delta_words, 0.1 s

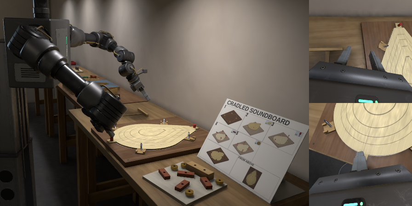R -187 529 1385, 33 79 52, 84 0 -54, 0. L -29 438 1793, 59 80 12, 20 0 -98, 56. Base. Camera 593, 1 26 97, 100 -4 0

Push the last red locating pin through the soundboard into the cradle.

R right 14 up 25 near 10 cw 3 tipleft 1 open 40 L right 0 B500500500
